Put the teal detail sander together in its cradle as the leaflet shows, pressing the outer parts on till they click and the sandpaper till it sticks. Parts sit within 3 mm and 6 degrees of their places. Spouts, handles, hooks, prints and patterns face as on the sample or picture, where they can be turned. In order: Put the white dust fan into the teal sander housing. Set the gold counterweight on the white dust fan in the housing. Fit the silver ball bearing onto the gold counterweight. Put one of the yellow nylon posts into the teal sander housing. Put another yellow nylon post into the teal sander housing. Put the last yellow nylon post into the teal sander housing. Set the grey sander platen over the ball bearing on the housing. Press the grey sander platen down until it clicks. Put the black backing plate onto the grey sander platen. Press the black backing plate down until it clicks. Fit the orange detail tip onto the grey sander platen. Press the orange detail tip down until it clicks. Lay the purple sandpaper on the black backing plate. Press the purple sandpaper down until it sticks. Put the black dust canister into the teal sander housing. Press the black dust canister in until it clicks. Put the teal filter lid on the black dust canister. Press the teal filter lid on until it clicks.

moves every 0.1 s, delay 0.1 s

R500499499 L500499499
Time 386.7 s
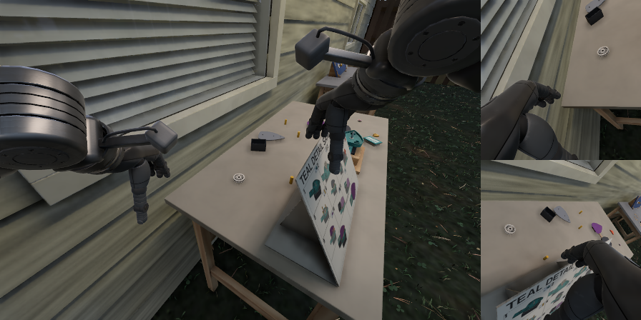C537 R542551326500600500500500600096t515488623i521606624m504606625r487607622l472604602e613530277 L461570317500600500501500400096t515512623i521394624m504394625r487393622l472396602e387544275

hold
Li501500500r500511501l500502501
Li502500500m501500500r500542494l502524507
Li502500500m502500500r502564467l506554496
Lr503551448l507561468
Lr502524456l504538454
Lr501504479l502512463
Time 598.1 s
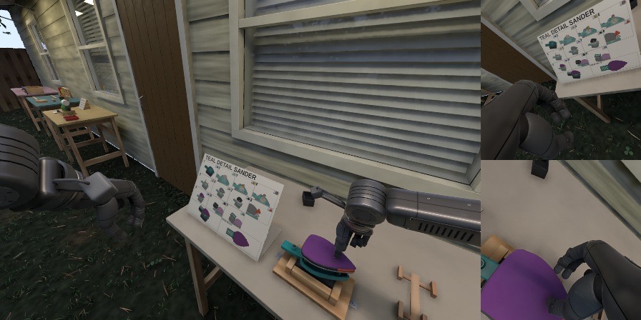C528 R574621339484597480561526575035t515522625i524572625m506572625r490540566l479539559e625552279 L447576319500600500483500401019t515470624i524437625m507436625r490459566l479461560e373549263

hold
R500498499
R503493501
R503488502501500500500
R493490502505500497500
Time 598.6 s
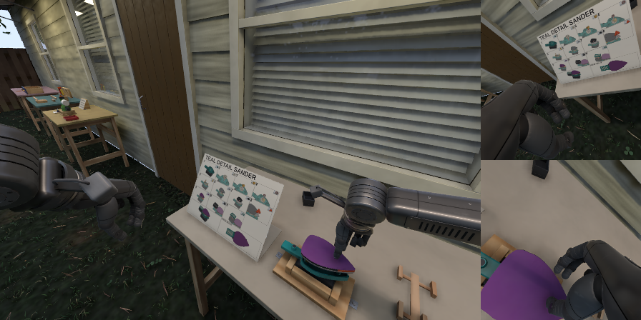C528 R573620339484597480561526575036t515522625i524572625m506572625r490540566l479539559e625552279 L447576319500600500483500401019t515470624i524437625m507436625r490459566l479461560e373549263

R481495501509500493500
R474499501510500491500
R474501501510500491500e478495524
R478502501509500492500e480495521
R483501500507500494500e484495516
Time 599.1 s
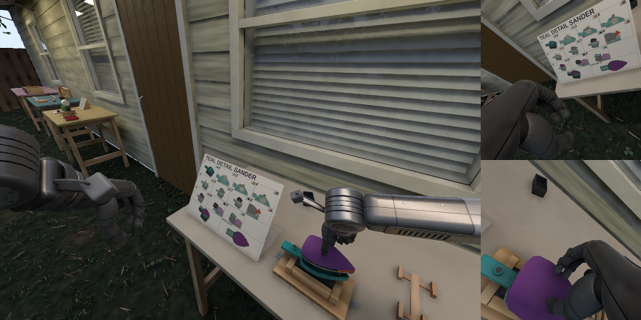C528 R563619341497600496563504578035t515522625i524572625m506572625r490540566l479539559e617550288 L448576319500600500483500401019t515470624i524437625m507436625r490459566l479461560e373549263

R491501499504500497500
hold
hold
hold
R501499500
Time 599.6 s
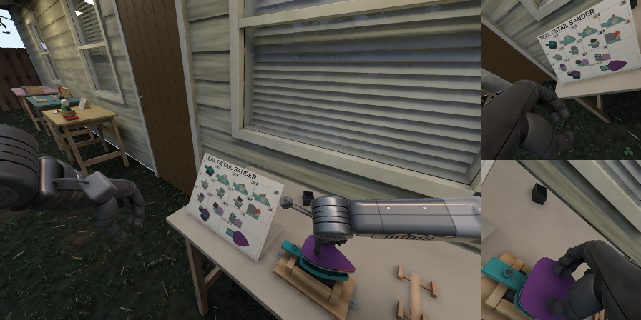C528 R561619341500600500563500578035t515522625i524572625m506572625r490540566l479539559e614549290 L448576319500600500483500401019t515470624i524437625m507436625r490459566l479461560e373549263

R501499497499500502500
R502498493496500503500
R503497488494500505500
R503496486493500506500
R504496485493500506500
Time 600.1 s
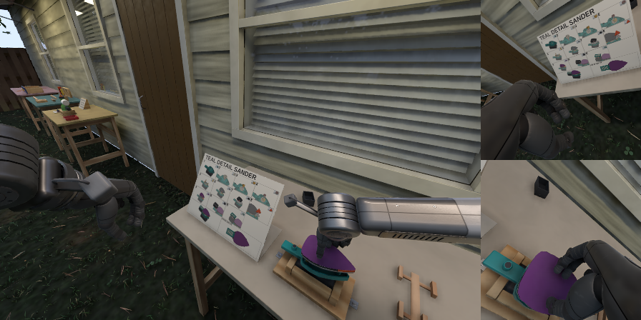C528 R561618338495600494563508577035t515522625i524572625m506572625r490540566l479539559e617549288 L448576319500600500483500401019t515470624i524437625m507436625r490459566l479461560e373549263

R503496487493499506500
R502497490494499504500
R501499495497500502500
R501499499
hold
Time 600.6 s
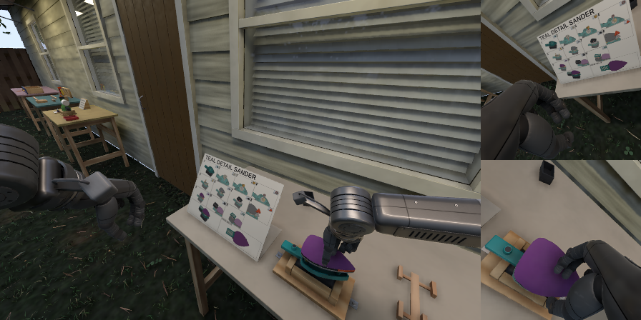C528 R562617333488598485562519576035t515522625i524572625m506572625r490540566l479539559e621549284 L447576319500600500483500401019t515470624i524437625m507436625r490459566l479461560e373549263

hold
R500503499
R500506499
R500509499
R500509499
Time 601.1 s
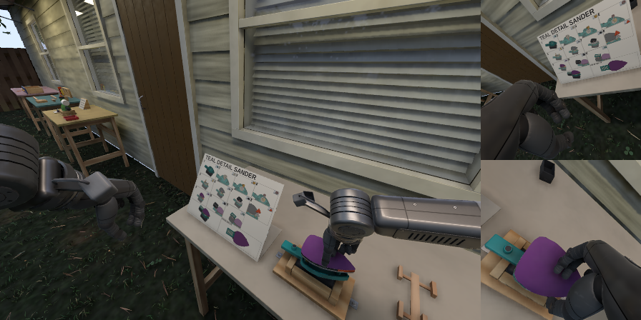C528 R562619333488598485562519576035t515522625i524572625m506572625r490540566l479539559e621550284 L447576319500600500483500401019t515470624i524437625m507436625r490459566l479461560e373549263

R499510498
R498513497
R498513497i500503501m501501501
R499512496i501504501m501502501
R501507495i501505502m501503502
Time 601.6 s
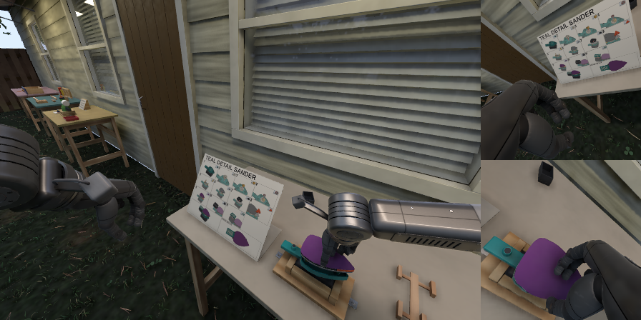C528 R562620334489599488562516577033t515522625i523569624m506570624r490540566l479539559e621551285 L448576319500600500483500401019t515470624i524437625m507436625r490459566l479461560e373549264

R504503494
R509502491i501505502m500503502
R514503487m500503501e511499486
R517504485i500504501
R518504486
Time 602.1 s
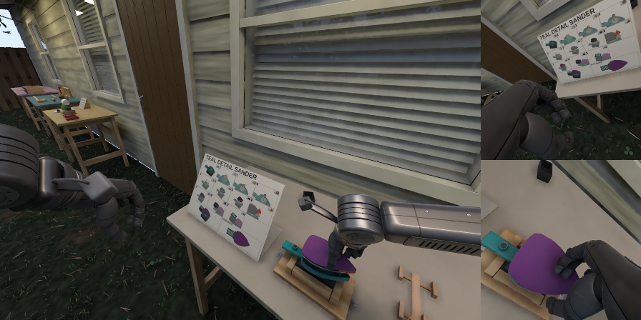C528 R566619330488598487561518577036t515522625i525572626m507573626r490540566l479539559e624551281 L448576319500600500483500401019t515470624i524437625m507436625r490459566l479461560e374549263

R515501488i499504500
R512499491
R506497497501500499500m499500500
R502496505504500496500i499501500
R498498511507500494500i500498500m500498499
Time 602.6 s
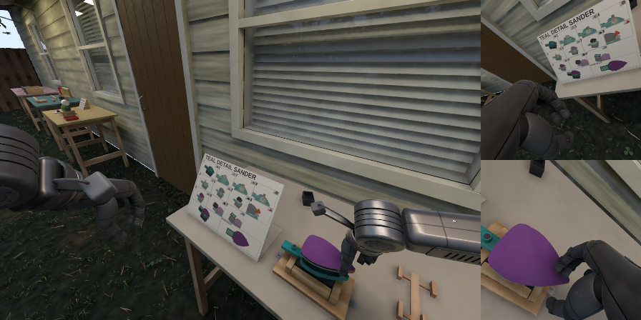C528 R571618327489599487562517577038t515522625i524576626m506574626r490540566l479539559e628552274 L447576319500600500483500401019t515470624i524437625m507436625r490459566l479461560e373549263

R497500515509500492500i500497500
R497502514509500492500
R498503511508500494500
R498506506505500497500
R497509503
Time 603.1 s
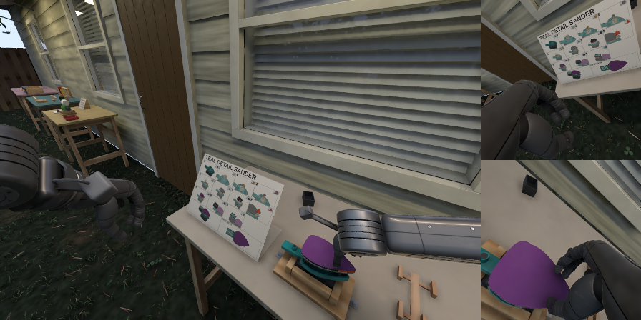C528 R570619333501600501563498578036t515522625i524573626m507572625r490540566l479539559e624551280 L448576319500600500483500401019t515470624i524437625m507436625r490459566l479461560e373549263

R493507505
R489506508
R486506512t505499500e484497517
R485505513t508498501
R484505513t510498501
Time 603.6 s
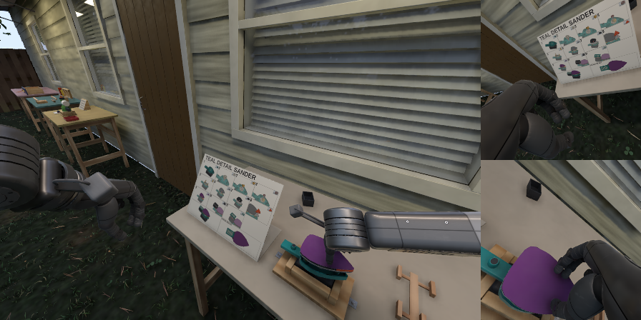C528 R565621338501600502563498578035t509522623i523573626m507572625r490540566l479539559e619552286 L447576319500600500483500401019t515470624i524437625m507436625r490459566l479461560e373549264

R484505512t510499501i500500499
R484505512t511499501
R485505511t512499501
R486504509499501501500t511499501
R487504506497501502500t511498501
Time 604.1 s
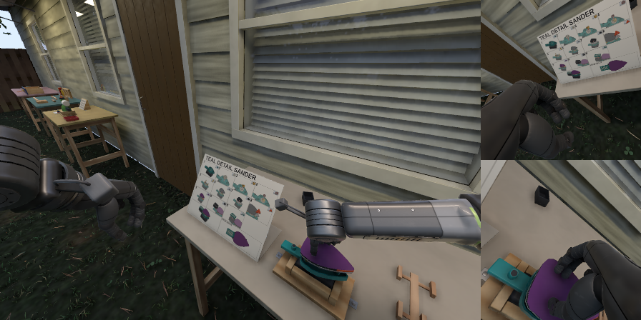C528 R558621344501600501562498578035t513522624i523572625m507572625r490540566l479539559e612551293 L447576319500600500483500401019t515470624i524437625m507436625r490459566l479461560e373549264

R489503500493500505500t509498501i500500501
R491501493490500508500
R494501489489500509500t496503500m500499500
R496502489491499508500t493508498i500495499m500497499r500500498l500500498
R503503487494499505500t493501499i500495499m499500500r501500500l500499500
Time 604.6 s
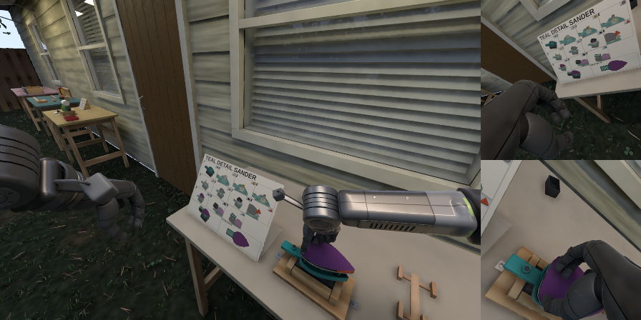C528 R554619342491599490563514577038t521522625i524578626m507572625r490540566l479539559e611551294 L448576319500600500483500401019t515470624i524437625m507436625r490459566l479461560e373549263

R509504486t496498500i500494499m500501500l500500501
R512502489499500500500i500496500m500502501r500500501
R512500493502500498500e506497493
R511496499506500495500i500500501
R510492505509500492500i500501501
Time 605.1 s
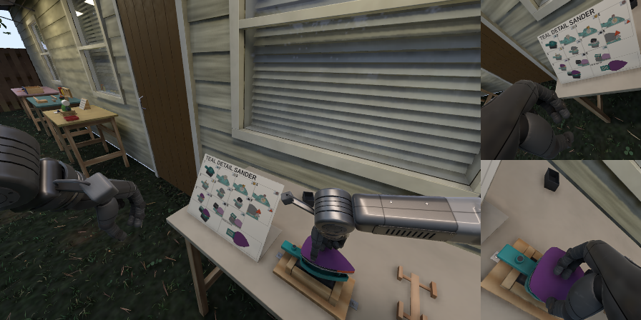C528 R558620338491599489562514577034t515521624i524570625m506572625r490540566l478539560e616552290 L448576319500600500483500401019t515470624i524437625m507436625r490459566l479461560e373549263

R507492507509500492500i500502500
R505493506508500493500
R503495504505500496500
hold
hold
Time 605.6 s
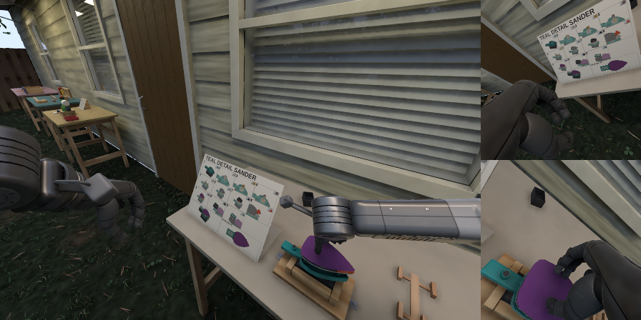C528 R561617341501600502563498578036t515521624i524572625m506572625r490540566l478539560e615550290 L448576319500600500483500401019t515470624i524437625m507436625r490459566l479461560e373549263

hold
R503492498500504500500t500494500i500506500m500506500
R507484497500509500500t500489500i500511500m500511500
R515479502500514500500t500489500i500511500m500511500
R523480508500517500500
R530485515499519500500e503495496
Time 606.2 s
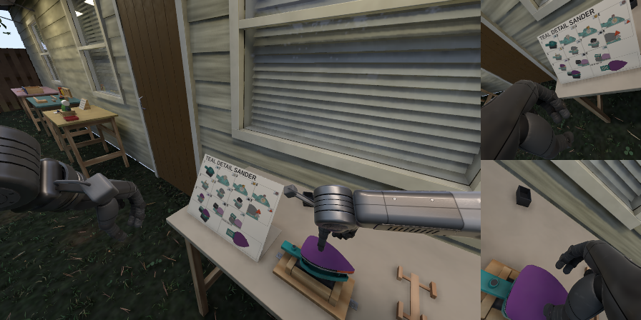C528 R567610342502600502575498566058t515511624i524583625m506584625r490540566l478539560e616547289 L448576319500600500483500401019t515470624i524437625m507436625r490459566l479461560e373549263

R533492519499519501500e502496497
R534498522500519501500
R533502523500520500500
R531507523500520500500
R530509524500519500500
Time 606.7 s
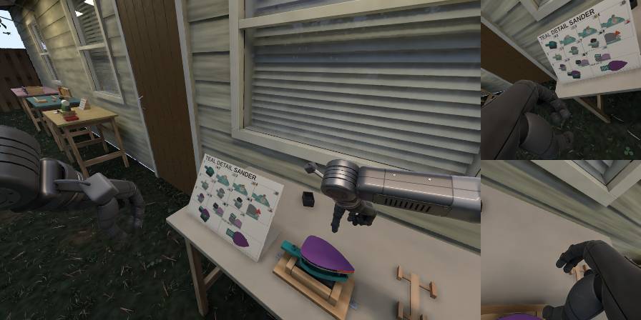C528 R582609352501600500592499539060t515510624i524584625m506584625r490540566l478539560e615547289 L447576319500600500483500401019t515470624i524437625m507436625r490459566l479461560e373549263

R529512524500519500500
R528515523500519500500
R527518522501519500500e484510516
R525520522501519500500
R523522521501519500500
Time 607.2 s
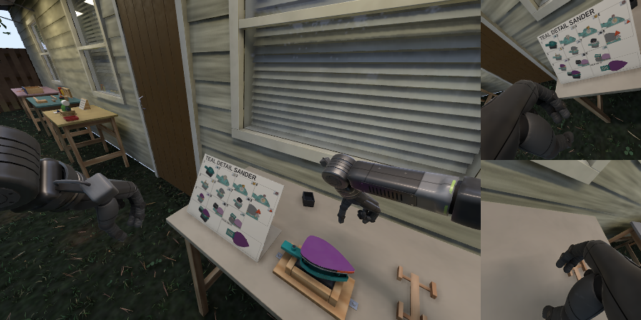C528 R596617365500600500600500505060t515510624i524584625m506584625r490540566l478539560e610553295 L447576319500600500483500401019t515470624i524437625m507436625r490459566l479461560e373549263

R520525518500518500500
R514523514500514500500
R509519509501509500500
R505511503501505499500
hold
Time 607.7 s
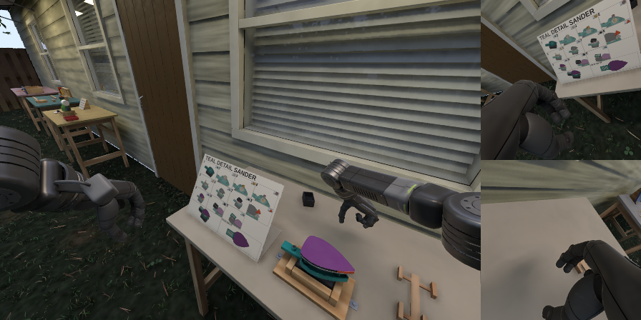C528 R604629372499600500598501481060t515510624i524584625m506584625r490540566l478539560e600561302 L448576319500600500483500401019t515470624i524437625m507436625r490459566l479461560e373549263

R500499499
hold
hold
B503501500
B510503500
B522506500
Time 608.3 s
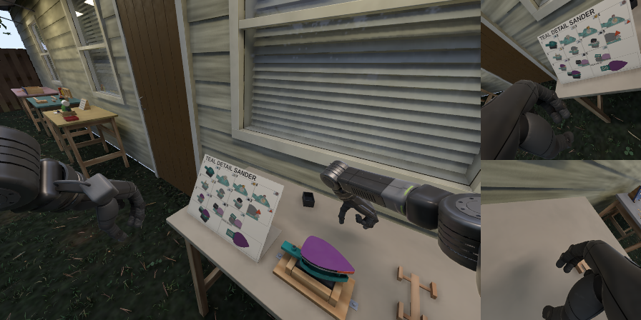C528 R604629373500600500598500480060t515510624i524584625m506584625r490540566l478539560e599563303 L447576319500600500483500401019t515470624i524437625m507436625r490459566l479461560e373549263

B534509501
B544512501
B551515501
B556516500
B558516500
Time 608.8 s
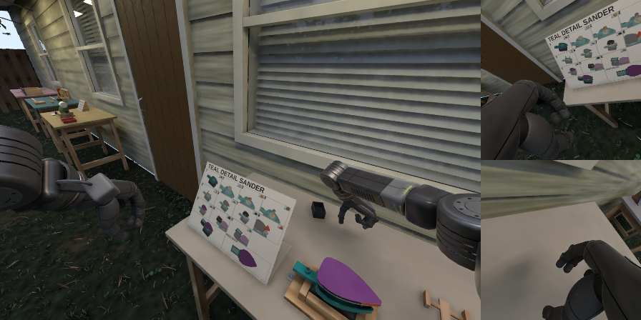C528 R604629373500600500598500480060t515510624i524584625m506584625r490540566l478539560e599563301 L447576319500600500483500401019t515470624i524437625m507436625r490459566l479461560e374549261

B558516501
B556516501
B551515501
B543512500
B533509500
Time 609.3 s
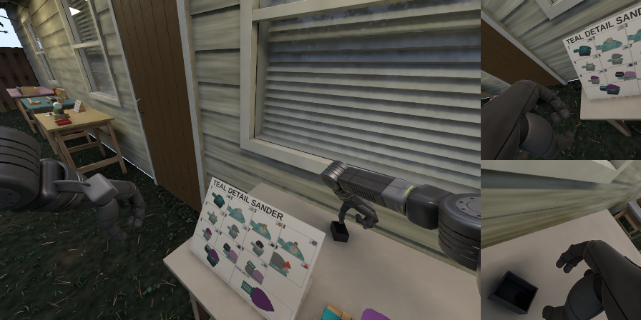C529 R604629372500600500598500480060t515510624i524584625m506584625r490540566l478539560e600562300 L448577318500600500483500401019t515470624i524437625m507436625r490459566l479461560e374549260

B523507500
B511504500
hold
hold
hold
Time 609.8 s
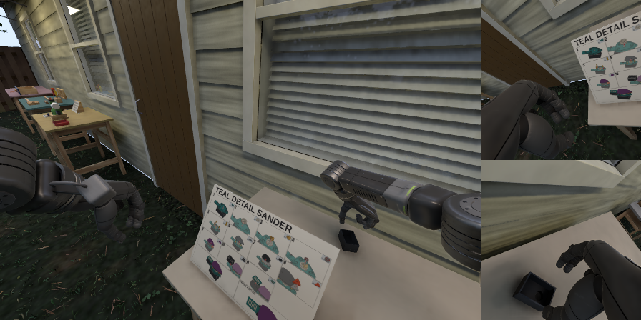C528 R604629372500600500598500480060t515510624i524584625m506584625r490540566l478539560e600562302 L448576318500600500483500401019t515470624i524437625m507436625r490459566l479461560e373549262

hold
hold
hold
hold
hold
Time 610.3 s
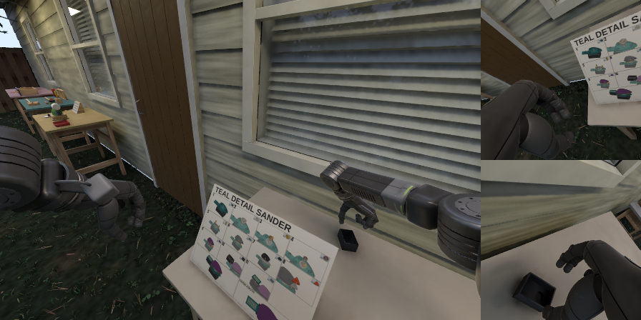C528 R604629372500600500598500480060t515510624i524584625m506584625r490540566l478539560e599562303 L448577319500600500483500401019t515470624i524437625m507436625r490459566l479461560e373549263

hold
hold
R501509497
R502519495
R503525495
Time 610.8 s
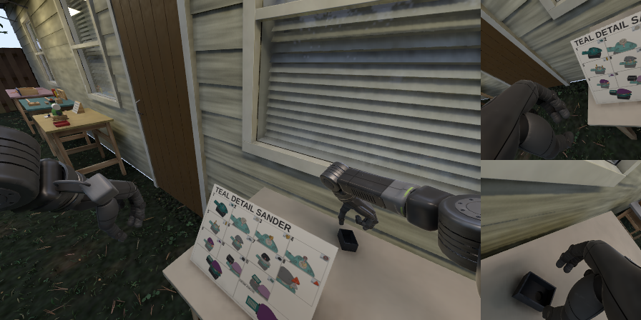C528 R604632372500600500598500480060t515510624i524584625m506584625r490540566l478539560e599563303 L448576319500600500483500401019t515470624i524437625m507436625r490459566l479461560e373549263

R502523497
R501514499
R500504499
hold
hold
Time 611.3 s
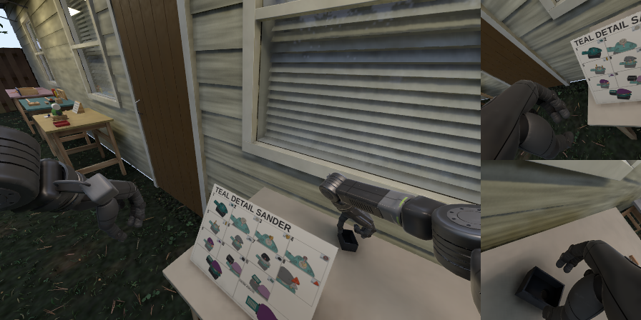C528 R605640371500600500598500480060t515510624i524584625m506584625r490540566l478539560e599568303 L448576319500600500483500401019t515470624i524437625m507436625r490459566l479461560e373549263

hold
R500506500
R500512500
R499514499
R500512499
R500512499
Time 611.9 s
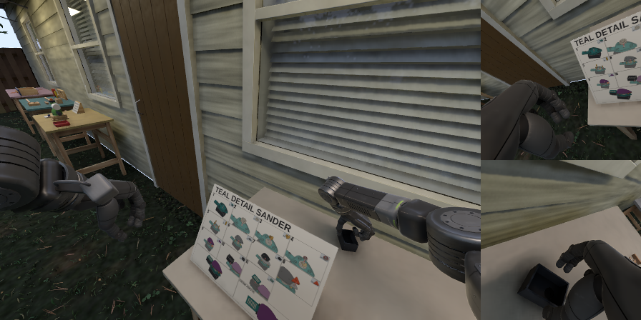C528 R605644371500600500598500480060t515510624i524584625m506584625r490540566l478539560e598570303 L447576319500600500483500401019t515470624i524437625m507436625r490459566l479461560e373549263

R501510499
R500506499
R500502499
hold
hold
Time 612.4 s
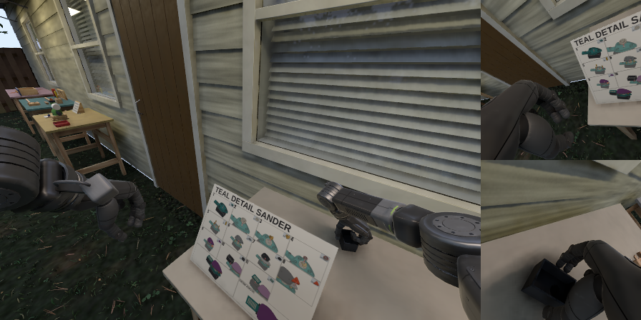C528 R605648371500600500598500480060t515510624i524584625m506584625r490540566l478539560e597573304 L448576319500600500483500401019t515470624i524437625m507436625r490459566l479461560e373549263

Rt500507500i500495500m500495500
hold
Ri500495500m500495500
Rt500504500i500495500m500495500
Rt500504500i500495500m500495500
Ri500495500m500495500
